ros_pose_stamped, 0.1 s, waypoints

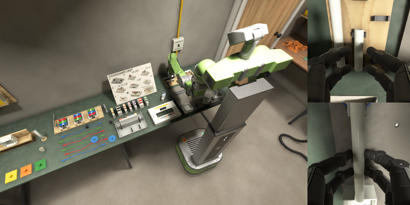R 343 -185 899, 0 0 -100, -7 100 0, 15, tips 18 -15 146, 18 15 146, -18 15 146, -18 -15 146. L 589 174 918, 0 1 -100, -100 -6 0, 24, tips 19 20 147, 18 -20 147, -18 -20 146, -18 20 146. Base. Camera -531 752 2161, 56 -20 -80, -34 -94 -1
right_pose: {position: {x: 0.3433, y: -0.1851, z: 0.8991}, orientation: {x: 0.035, y: -0.999, z: 0.000, w: 0.002}}
right_gripper: {position: 0.0145}
right_thumb: {thumb_x: 0.0184, thumb_y: -0.0151, thumb_z: 0.1459}
right_index: {index_x: 0.0184, index_y: 0.0154, index_z: 0.1455}
right_middle: {middle_x: -0.0184, middle_y: 0.0153, middle_z: 0.1459}
right_ring: {ring_x: -0.0184, ring_y: -0.0151, ring_z: 0.1458}
left_pose: {position: {x: 0.5893, y: 0.1739, z: 0.9175}, orientation: {x: -0.728, y: 0.686, z: 0.004, w: 0.002}}
left_gripper: {position: 0.0244}
left_thumb: {thumb_x: 0.0186, thumb_y: 0.0201, thumb_z: 0.1465}
left_index: {index_x: 0.0184, index_y: -0.0203, index_z: 0.1467}
left_middle: {middle_x: -0.0184, middle_y: -0.0204, middle_z: 0.1464}
left_ring: {ring_x: -0.0184, ring_y: 0.0205, ring_z: 0.1465}
base: {forward: 0.0000, left: 0.0000, turn_left: 0.000}

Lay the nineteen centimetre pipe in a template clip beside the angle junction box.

right_pose: {position: {x: 0.3429, y: -0.1847, z: 0.8847}, orientation: {x: 0.042, y: -0.999, z: -0.003, w: 0.002}}
right_gripper: {position: 0.0003}
right_thumb: {thumb_x: 0.0184, thumb_y: -0.0142, thumb_z: 0.1454}
right_index: {index_x: 0.0184, index_y: 0.0139, index_z: 0.1450}
right_middle: {middle_x: -0.0184, middle_y: 0.0138, middle_z: 0.1454}
right_ring: {ring_x: -0.0184, ring_y: -0.0137, ring_z: 0.1453}
left_pose: {position: {x: 0.5895, y: 0.1745, z: 0.9169}, orientation: {x: -0.726, y: 0.687, z: 0.004, w: 0.001}}
left_gripper: {position: 0.0238}
left_thumb: {thumb_x: 0.0186, thumb_y: 0.0198, thumb_z: 0.1463}
left_index: {index_x: 0.0184, index_y: -0.0206, index_z: 0.1468}
left_middle: {middle_x: -0.0184, middle_y: -0.0207, middle_z: 0.1465}
left_ring: {ring_x: -0.0184, ring_y: 0.0201, ring_z: 0.1470}
base: {forward: -0.0004, left: -0.0001, turn_left: 0.000}
